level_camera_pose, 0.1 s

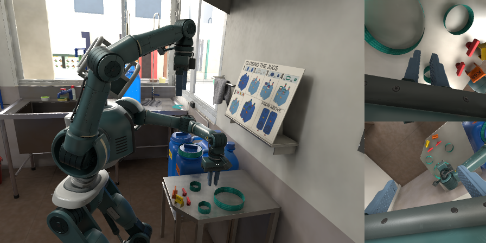R 6 166 864, 0 100 0, 14 0 99, 110. L 170 591 922, -1 100 2, -97 0 -26, 18. Base. Camera 1482, 2 32 95, 100 -6 0
R502541466500600500514500599110 L542648480499600502403500474018 B500500500

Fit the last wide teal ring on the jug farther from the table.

L545653475500600501403500474018
